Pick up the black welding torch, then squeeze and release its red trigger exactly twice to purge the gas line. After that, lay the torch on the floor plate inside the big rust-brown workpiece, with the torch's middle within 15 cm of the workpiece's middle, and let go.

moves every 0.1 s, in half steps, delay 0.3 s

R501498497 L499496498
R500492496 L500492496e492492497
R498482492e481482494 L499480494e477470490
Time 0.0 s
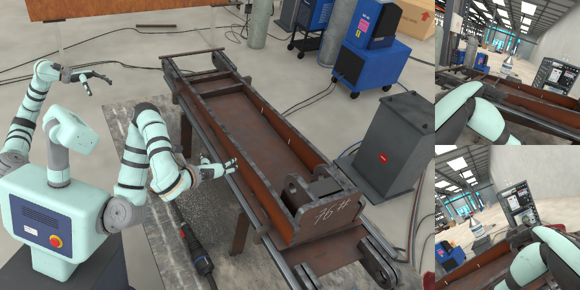C542 R512683437520534592598497479081t513490603i518589604m503590605e455673467 L400701544576540449442506419081t513510603i518411604m503411605e316749538

R495470491502500499500e468464487 L498466492502500499500e467450481
R495458491e467454488 L495454491e467436477
R498450492e468454490 L496448493e472430476
R500446496e469456492 L498446496e480430479
R500452500e474460493 L500452500e486438482
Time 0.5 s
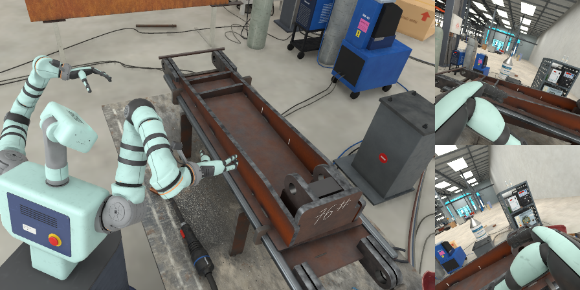C542 R512677436520533592598497479081t513490603i518589604m503590605e450665464 L400694543576540449442507419081t513510603i518411604m503411605e310738535

R501460502500500500500e479462495 L503458501e489446483
R502460499e484462495 L502460499e492448484
R501458497e483462493 L499458498e492448484
R500460496e484464495 L499460498e493452486
R499462498e485466497 L501462497e495454487
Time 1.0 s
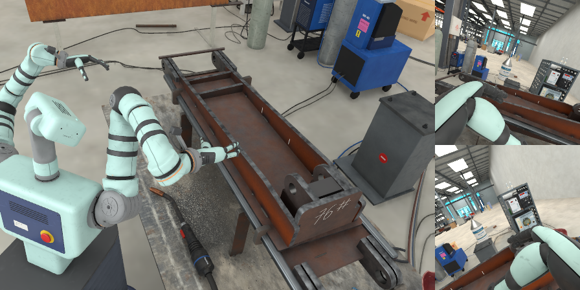C542 R512665436520533592598497480081t513490603i518589604m503590605e444655461 L400682543576540449442507419081t513510603i518411604m503411605e306724530

R500460500e484464495 L502460499e495452487
R502460499e486462494 L502462499e495452487
R502460499e486462494 L502460499e495452487
R502460499e484462495 L502458499e496450488
R502462499e486462494 L501462497e496452488
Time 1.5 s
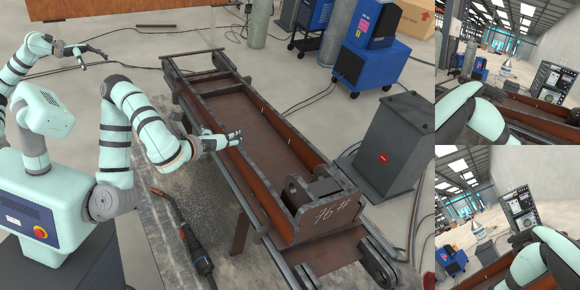C542 R512655436520533592598497479081t513490603i518589604m503590605e439644459 L400672543576540449442507419081t513510603i518411604m503411605e304710526

R500464500e486462494 L500464500e494452489
R500470500498500501500e486462496 L501472502e493456488
R502482499e488472495 L500482500e494470492
R503492501e492490497 L502494499e496486497
Re496502500 L502498499498500501500
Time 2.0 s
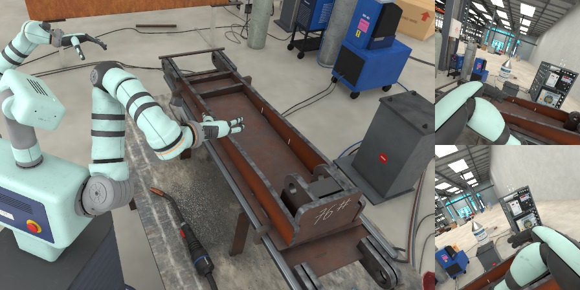C542 R512644437520534592598497480081t513490603i518589604m503590605e435631456 L400661544576540449442507419081t513510603i518411604m503411605e302694522

hold
hold
R499496494
Re509506509
Re537524532
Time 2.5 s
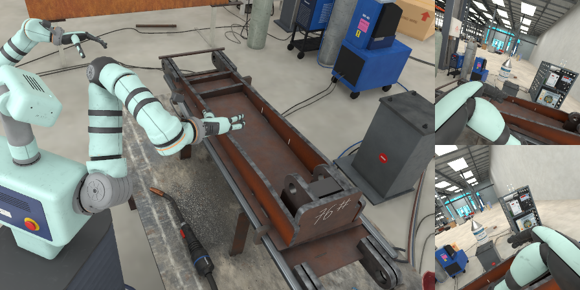C542 R512643438520534592598498480081t513490603i518589604m503590605e434629455 L400661544576540449442506419081t513510603i518411604m503411605e302692522

Re564542548
Re572548546
Re568544534
Re563540526
Re557536518
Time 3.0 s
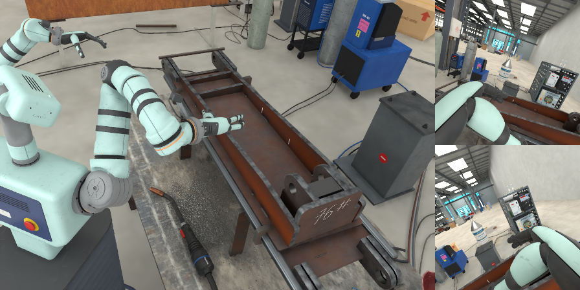C542 R512643437521535592598497479081t513490603i518589604m503590605e445637463 L400661544576540449442506419081t513510603i518411604m503411605e302692522

Rt500501501i500499501m500498500e548532513 Lt500499501i500501501m500502500
R495504507495498498500t500505501i500495501m500495500 L499510489497500499500t500498501m500501500
R492512524486496494500t500504501 L502528483495500498500t500484504i500511503m500507501
R487516541477494492500t500507501m500499500 L503544480491498496500t500497501i500503500m500504500
R484522551472494490500t500501500i500502499m500499500 L503554476488498495500t500490502i500503501m500502500
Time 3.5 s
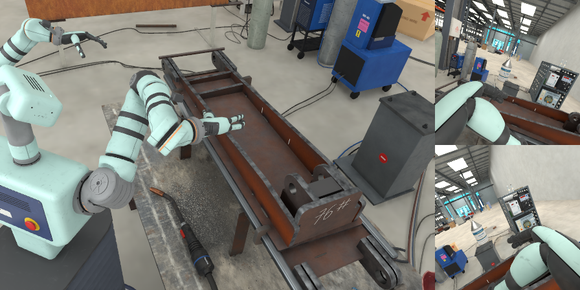C542 R512644437521535591598497479081t513491604i518588605m503589605e458645467 L400661544576540449442506419081t513509604i518412605m503411605e301692522

R481526555468494487500 L503560471486500496500t500481501i500508501m500504500
R481526555467492488500t500498500 L505566466484500495500t500504499i500496499m500500499
R483526554467492488500e485580533 L506568465484500495500t500501500i500498500m500503500
R483528554467492488500 L506568465486500494500t500513498i500493498m500498500
R483528554467492488500 L508568464484500495500
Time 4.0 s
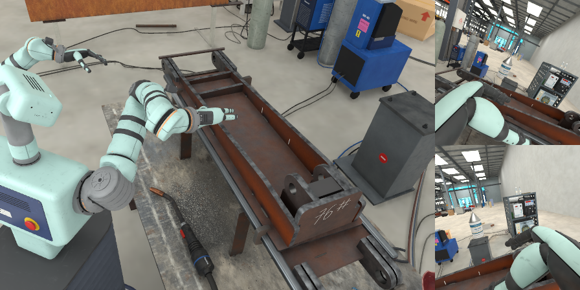C542 R508651450521555581598483486075t513495604i517581607m503585605e454659477 L401676538578531446444499417059t513492607i518424608m503417606e297702519

R483528554468492487500 L506570465484500495500
R484532556469492489500 L506570465484500495500t500503499
R481536555468492490500 L506570465484498495500
R482542552467492488500e491590500 L506568465484498495500e496558471
R483548550467492488500e502598495 L507568467486500496500
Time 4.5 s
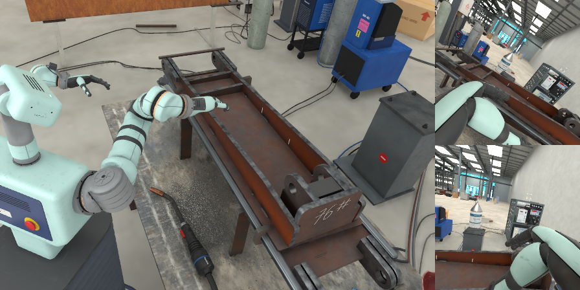C542 R504660466524576560595470501076t513494605i517581607m503585605e450681484 L403696529580518443444490418076t513505605i518416606m503416605e292717513

R484558547468492490500e508602485 L509570466486500496500
R483568545468492490500e510608477 L508570464484500495500
R484580538469492492500e512612467 L506568465484498495500
R485590531471494493500e512614455 L506570465484498495500
R487596523475494495500e511610444 L508568464484500495500
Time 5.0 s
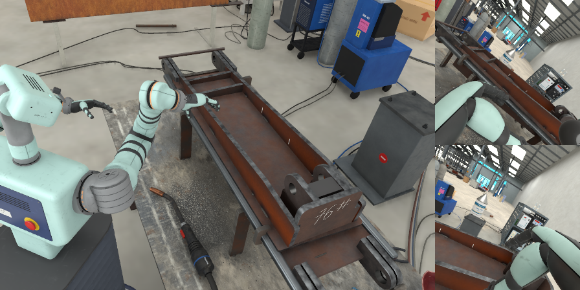C542 R499675480529589535591463518076t513494605i517581607m503585605e448707483 L405715520582506442444480419077t513506604i518416605m503416605e290732504

R489600513478494496500e511606435 L506568465486500496500
R490602503483496498500e509600427 L506568465486498496500
R493602495487498500500 L507568467484498495500
R494602489488498502500 L507562469484500495500
R494600489489498501500 L506556472487500498500
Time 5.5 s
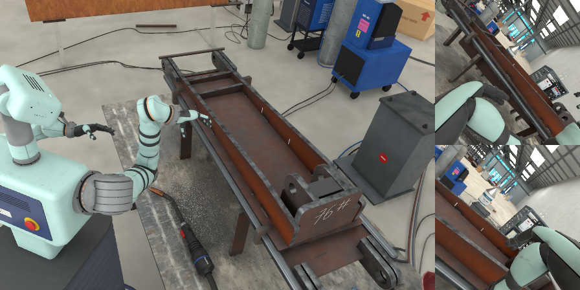C542 R494705487535593511587463533076t513494605i517581607m503585605e452744465 L406737510582492444444470423077t513506604i518416605m503416605e290748490

R494600489491498500500 L505546475492498497500
R494602489489498501500 L503536480492498497500
R495602487489498501500 L502522487
R495602487489498501500e520534397
R495602487489498501500e524522404
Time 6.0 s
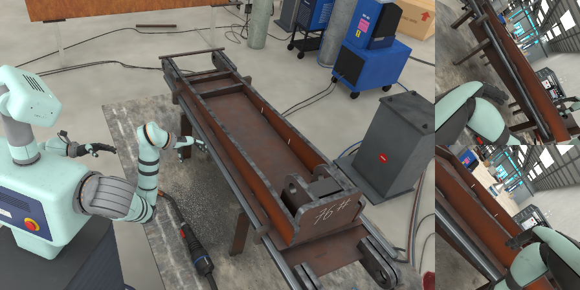C542 R493731485535594502586467537076t513494605i517581607m503585605e452761445 L408750504582483446444464425077t513506604i518416605m503416605e291755480

R495602487490498503500e518514414
R497600486491498505500e516508424
R499600485491500505500e508504435
R500600482491500505500
R500600482489500506500
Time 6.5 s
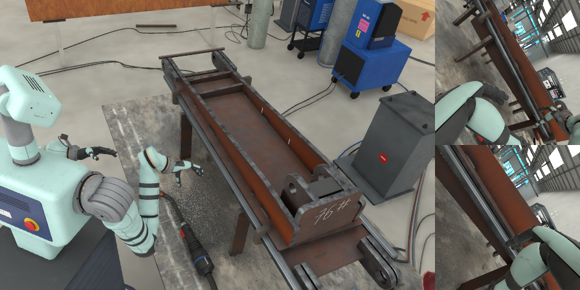C542 R491760481535594493586471542076t513494605i517581607m503585605e457770417 L408753503582482446444463426077t513506604i518416605m503416605e292756478

R501600481490500507500
R502600478493500508500e515494460
R505598475493502508500e518494466
R508598473494502510500e516494474
R508594473494502510500e512494480
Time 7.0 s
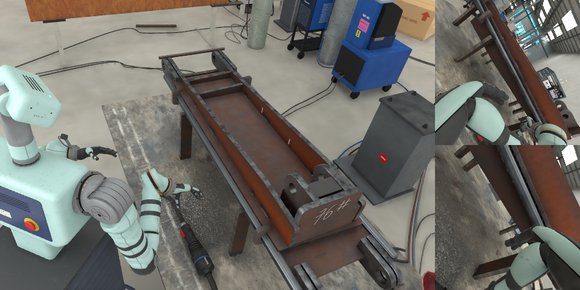C542 R491792476530594483588480544076t513494605i517581607m503585605e459770400 L408753503582482446444463426077t513506604i518416605m503416605e292756478

R508588476494502510500e512494489
R507576478494502510500e511496494
R504560482495502507500e510498497
R501534488e506498499
R500510496501500502500e502498499
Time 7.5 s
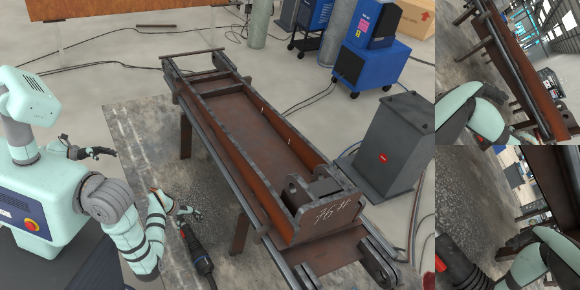C542 R493816470522595476590490543076t513494605i517581607m503585605e462768395 L408753503582482446444463426077t513506604i518416605m503416605e292756478

hold
hold
hold
hold
L499496498
R499494498 L499494498
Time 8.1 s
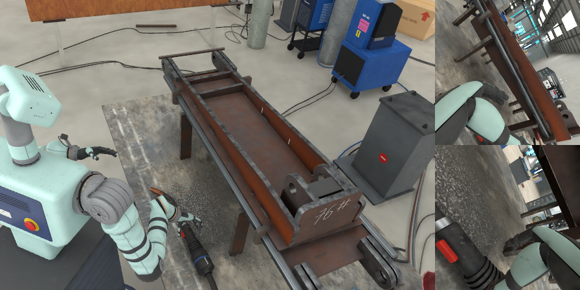C542 R494823468519595475590493542076t513494605i517581607m503585605e463768395 L408753503582482446444463426077t513506604i518416605m503416605e292756478

hold
R499494498
hold
hold
R512516485t500503500i500502499m500496500
R524534469500498500500i500502499
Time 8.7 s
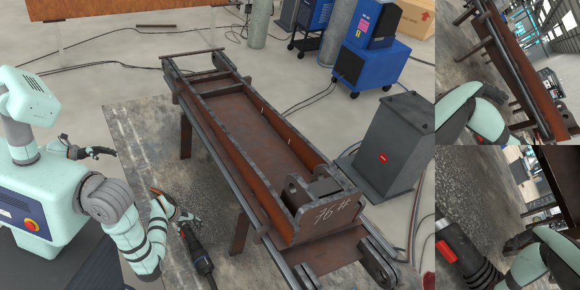C542 R493822468519595475590493542076t513494605i517581607m503585605e463768395 L408752503582482446444463426077t513506604i518416605m503416605e292756478

R531544464i500502499 L500496496
R531548464t500501500i500503498
R527552465500498500500i500503498
R523554470i500504498
R517552477t500503500i500506498m500499500e515496508
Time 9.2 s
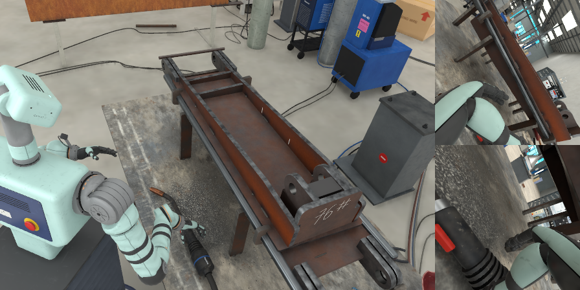C542 R500832461519595475590493543070t513497605i517579607m503581605e467766391 L408752503582482446444463426077t513506604i518416605m503416605e292756478

R511544483t500511501i500501500m500496500
R508534489t500499500i501503499m499500500
R504524491i501502498m500501500
R502512495i500501498
Rt500504500i500504499m500498500
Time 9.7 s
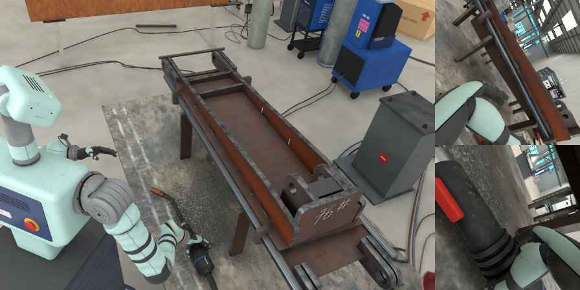C542 R504846455520595475590493544065t513502605i517580607m503579605e470765393 L408752503582482446444463426077t513506604i518416605m503416605e292756478

Rt500512501i500498501m500495500
Rt500519500i500492502m500494500
Rt500496499i500503499m500498500
Rm500495500
Rm500495500
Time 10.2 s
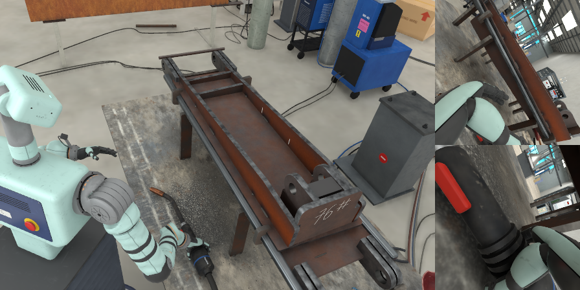C542 R504848454520595475590493544063t513504605i518582606m503577605e470765394 L408752503582482446444463426077t513506604i518416605m503416605e292756478

Rm500495500
Rt500508501i500495502m500498500
Rt501525499i500484503m500493499
Rt502539494i499474502m500488498
Rt502538491i499475500m500486497
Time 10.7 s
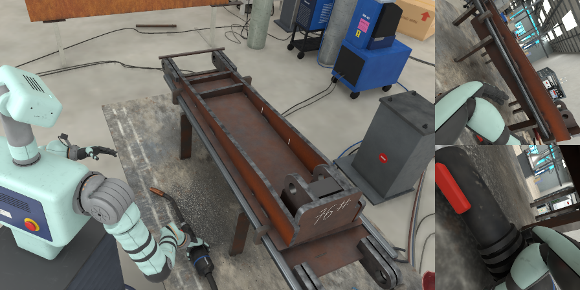C542 R504848455520595475590493544067t513499604i518586605m503572605e470765394 L408752503582482446444463426077t513506604i518416605m503416605e292756478

Rt503537489i500477499m500483496
Rt502536489i500479497
Ri500481497
Rm500484496
hold
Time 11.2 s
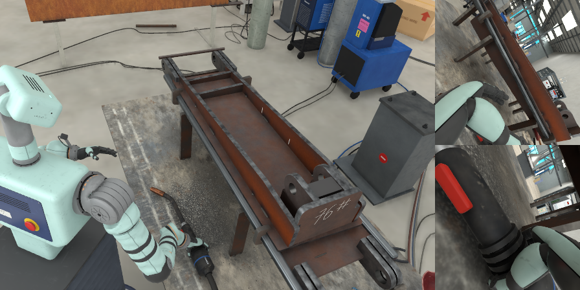C542 R504848454520595475590493544044t514512604i517570607m504568605e470765394 L408752503582482446444463426077t513506604i518416605m503416605e292756478

hold
Ri500485499m500482495
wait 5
R497494499
hold
hold
R496480502
R494464505
R491446509500498500500
R488434511500496500500
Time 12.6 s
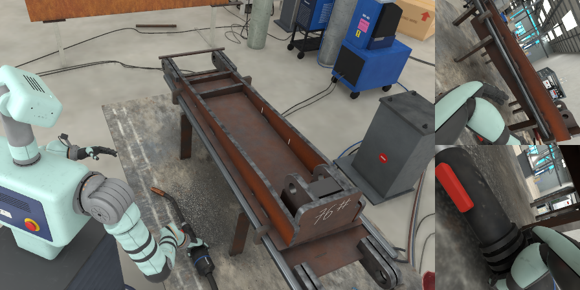C542 R504848454519595475590493544043t514513604i518569606m504568605e470765393 L408752503582482446444463426077t513506604i518416605m503416605e292756478

R486410516500496500500e508492477
R482400518500496500500
R480396522501494502500
R476394524500494500500t500533490
R473390530500492500500e494502501
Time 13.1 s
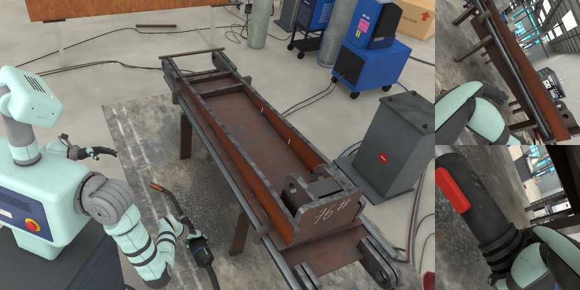C542 R502833457520595475589494546043t514513604i517569606m504568605e470764388 L408752502582482446444463426077t513506604i518416605m503416605e292756478

R469390532500490500500
R467390536500490500500
R463392537500490500500
R460392539500488500500t498534490e480516544
R457394543499486498500e481518553 L498498501499500498500
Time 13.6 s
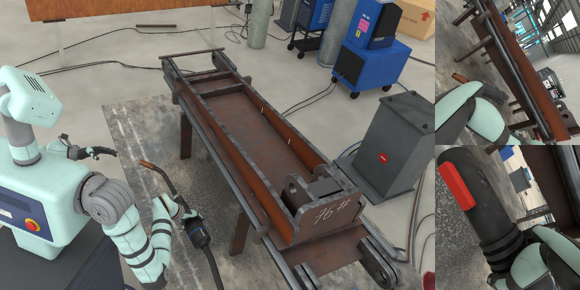C542 R495804464520595478585494552043t515513604i517569606m504568606e467765387 L408752502582482446444463426077t513506604i518416605m503416605e292756478

R456394546499486498500 L509500504497498495500
R455396544500488500500 L523504510494496492500
R454396545498486501500t501535489i501482498m499486496 L540506515492496489500
R454396545497486499500 L550506517488494486500
R457400543499486498500e456500598 L556508520487492484500
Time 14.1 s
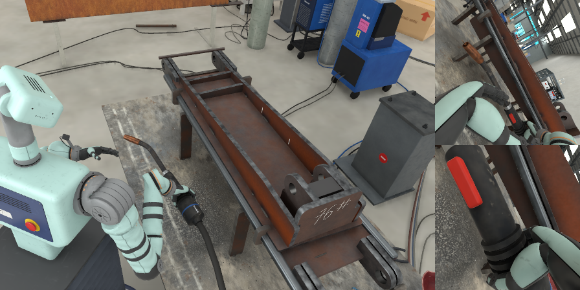C542 R486782473522596481580494559043t516513604i516569606m504568606e461769397 L411752503583479448444463426077t513506604i518416605m503416605e294757477

R460408539499486498500e460492591 L558510519487492484500
R465422532499488498500e459490580 L550506517489492488500
R472436524497492499500e464490564 L536504513491492491500
R481458515497494499500e476494540 L519502506495496494500
Re488498515
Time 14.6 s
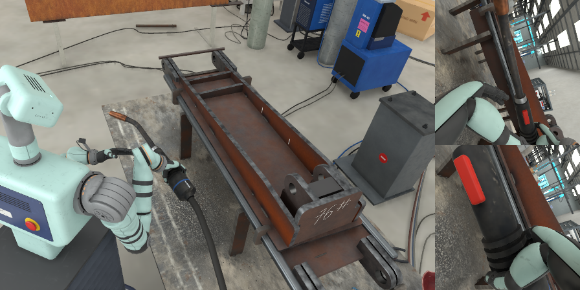C542 R477759484523596484574493567043t519513604i516568605m504567606e449770421 L426754509581462455442463427077t513506604i518416605m503416605e312766473

hold
hold
hold
hold
L494498501
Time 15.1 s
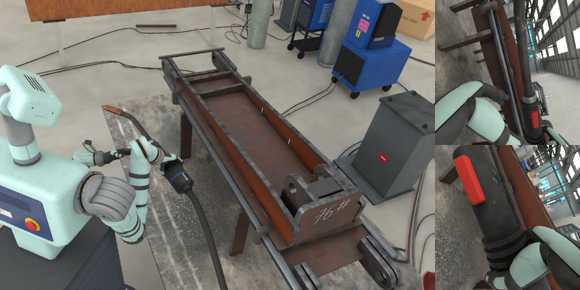C542 R475755486523596484572494569043t519513604i516568605m504567606e445768429 L430755510581458458443462427077t513506604i518416605m503416605e320768471

L492498502
hold
hold
L517500502492502493500t500498500i500502500m500502500
L543504504483506484500t500496501m500501500
L557508506478508480500t500484502i500510502m500505500
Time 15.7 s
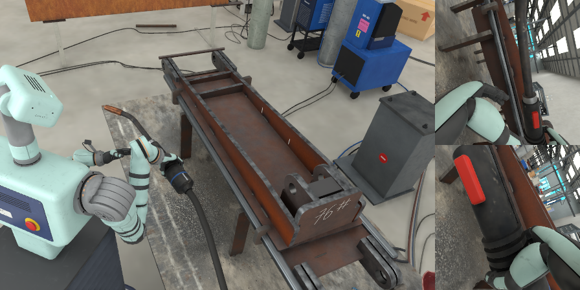C542 R475755486523596484572494569043t519513604i515568605m504567606e445768429 L430755510581458458443462427077t513506604i518416605m503416605e319768471

L563506508478508480500t500498500i500501500m500501500
L565496500479508482500t500489501i500507501m500504500
L562484492484506486500t500506499i500496499m500500499e565488511
R490484503 L547472486492502493500t500498500i500501500m500503500e535490520
L535466484t500507498i500496499m500499500e516492518
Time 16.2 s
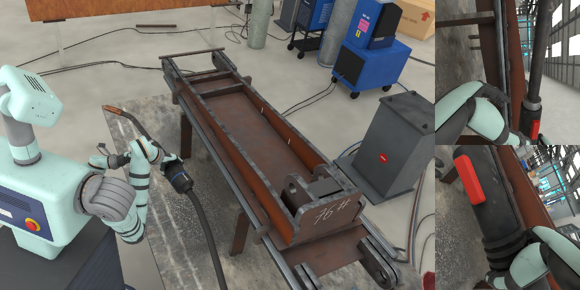C542 R475755486523596484572494569043t519513604i516568605m504567606e445768429 L444757512570439462432461438064t513497606i518422606m503419605e337769468

L524468485t500505499e508492519
L516474487500500500500e505494518
L507486492e503496510
hold
L496496500
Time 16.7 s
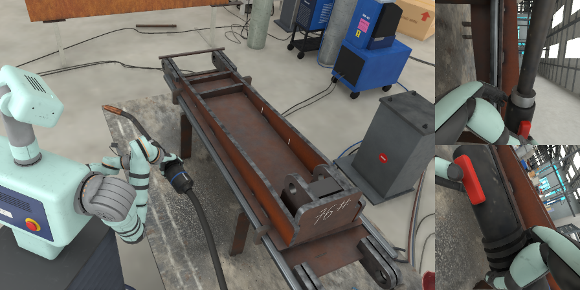C542 R475755486523596484572494569043t519513604i515568605m504567606e444768429 L456749508566434464429460442069t512502605i518420606m504420605e347766473

hold
Lt500498500i500502500m500503500
Lt500493500i500507500m500509500
Lt500489500i500511500m500512500
Lt500490500i500510500m500512500
Lt500490500i500509500m500505500
Lt500503500i500504500m500499500
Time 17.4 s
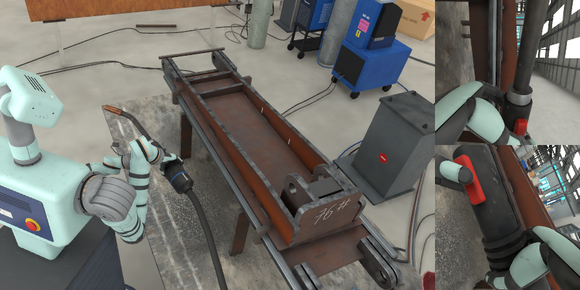C542 R475755486523596484572494569043t519513604i515568605m504567606e444768429 L456749508566434464429460442061t513498605i518424606m504425605e347766473

Lt500496500i500502500m500502500
Lt501488499i500506499m500505499
Lt501480498i500510499m500507499
Lt501483498
Lt501483497i499513498m500510498
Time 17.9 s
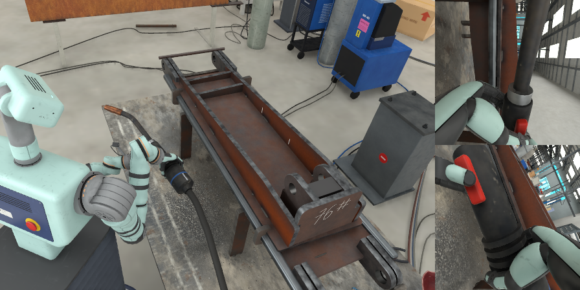C542 R475755486523596484572494569043t520513604i515568605m504567606e444768429 L456749508566434464429460442051t513494605i518431606m504431605e347766473

Li499514498
hold
Lt501483497
Lt501489499i500508499m500505499
Lt500497500i500502500m500501500
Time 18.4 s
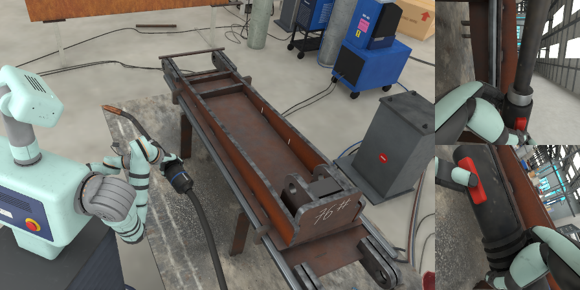C542 R475755486523596485572494569042t519513604i516568605m504567606e444768429 L457749508566434464429460442042t513489605i517434605m503434605e347766473

Lt500501500i500499500m500499500
Lt500501500i500498500m500498500
Lt501500500i500498500m500498500
Lt501500500i500498500m500498500
Lt500503500i500495500m500494500
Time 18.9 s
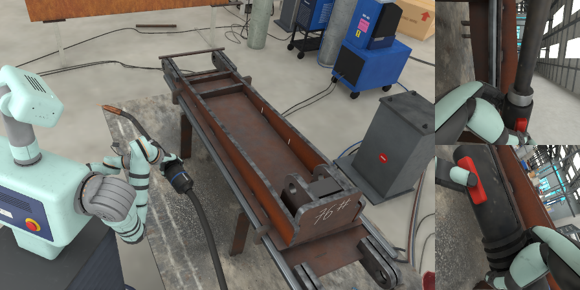C542 R475755486523596485572494569043t520513604i515568605m504567606e444768429 L456749508566434464429460442048t512493605i518432606m503433605e347766473

Lt500504500i500495500m500494500
Li500497500m500496500
Lt500501500
Lt500499500
hold
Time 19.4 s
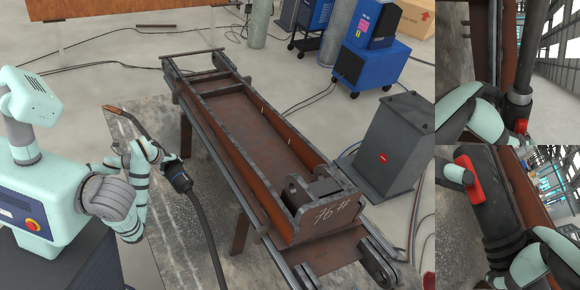C542 R475755486523596484572494569043t520513604i515569605m504567606e444768429 L456749508566434464429460442058t513496605i518426606m503426605e347766473

hold
Lt500497500i500502500m501504500
Lt500492500i500508500m501505500
Lt500496500i500509500m500505500
Lt500501500i500504500m500505500
Li500499500m500505500
Lt500493500i500502500m500501500
Lt501485499i500507499m500501499
Lt501479498i500511499m500503499
Lt501483498m500505499
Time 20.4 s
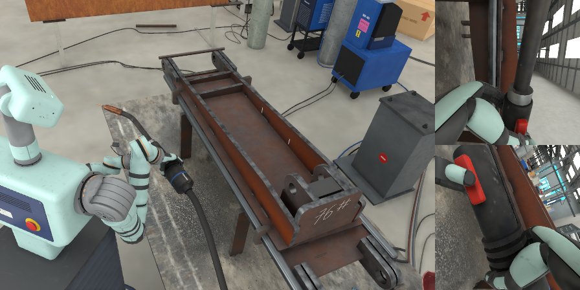C542 R475755486523596484572494569043t520513604i515569605m504567606e444768429 L456749508566434464429460442051t513495605i518431606m504432605e347766473

Lt501484497i499514498m500509499
Li499515497
Lt501484497
Lt501483497i500513498
Lt501488498i500508499m500504499
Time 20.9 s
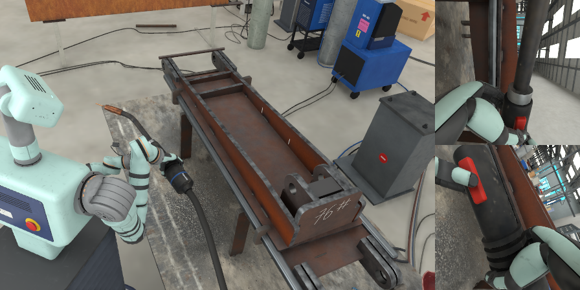C542 R475755486523596485572494569043t520513604i515569605m504567606e444768429 L456749508566434464429460442042t513488605i518432606m503433605e347766473

Lt500497500i500502500m500501500
Lt500501500i500499500m500499500
Lt500501500i500498500m500498500
Lt500501500i500498500m500498500
Li500498500m500498500
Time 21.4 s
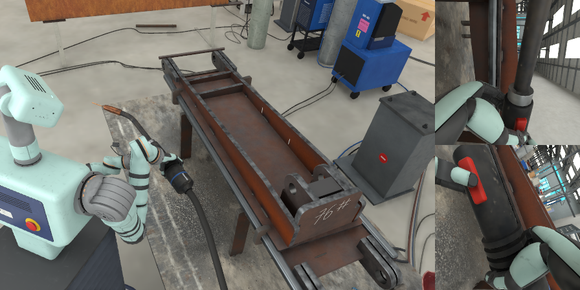C542 R475755486523596485572494569043t520513604i515568605m504567606e444768429 L457749508566434464429460442043t513489604i518433605m503434605e347766473

Lt500504500i500494500m500493500
Lt500508500i500491500m500490500
hold
Lt500504500i500497500m500496500
L489500501
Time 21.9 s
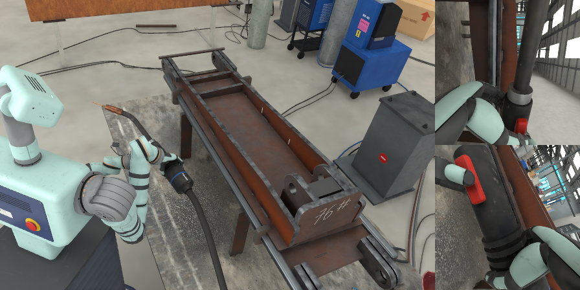C542 R475755486523596484572494569043t520513604i515569605m504567606e444768429 L456749508566434464429460442060t512497605i518425605m503425605e347766473

L475516509t500499500
L456530516
L440536520504500503500
R496480505499498498500 L428532518508498507500e451510492
R509466513502500495500 L421510508515494512500
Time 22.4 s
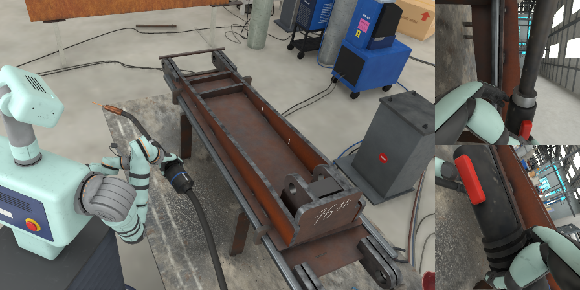C542 R475755486523596484572494569043t520513604i515569605m504567606e444768429 L453752510566434464429460442067t512500605i518421605m503421605e346766473

R525450521503502492500 L421492496520492517500
R539434527504504491500 L427486493520494517500
R546424532507506487500 L435484493517494516500
R554416537508506485500 L449486493515496512500
R560408536508506485500 L461490495511498508500
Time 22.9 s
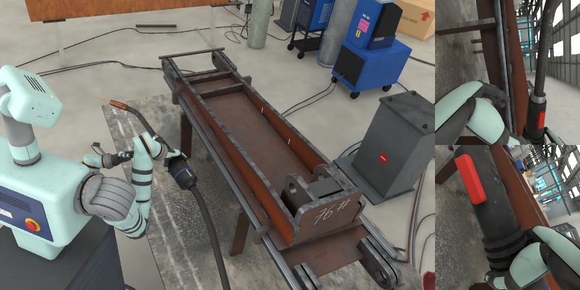C542 R482747489526596486574489566043t520513604i515568605m504567606e448765436 L433757512576449460438460432066t512500605i518422605m503421605e323768473

R563404534506508486500 L478492498
R562404533504510486500e564444557 L492494497502500499500
R562404533502510487500e565436551
R563402530500512491500e553432553
R564400527498514492500e539426556
